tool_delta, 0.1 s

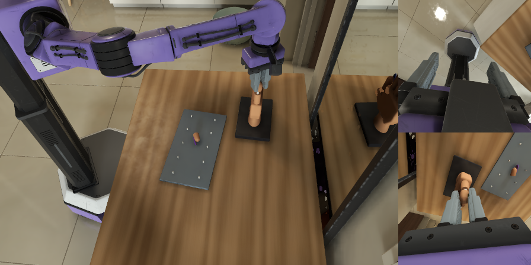R 126 658 636, 0 100 0, -93 0 -36, 18. L -215 507 1098, 0 100 0, 40 0 -92, 94. Base. Camera 1716, -5 81 59, 100 6 0

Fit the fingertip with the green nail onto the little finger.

R499500512500500500482 L500500500 B500500500
